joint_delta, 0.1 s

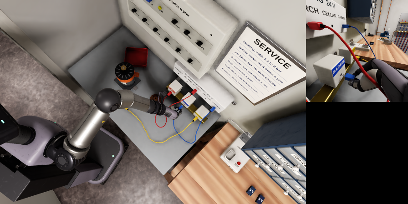R joints 123 6 -20 101 62 32 45, 531 -431 89, 68 -22 -69, -31 -95 0, 3, tips 12 28 105, 13 50 106, 6 38 53, -8 36 47. Torso joints 845. Base. Camera 232 -443 1154, 23 14 -96, 53 -85 1

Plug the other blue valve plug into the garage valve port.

R491496497478529488475497t501509497i501491497m500500500r500500500 B500500500
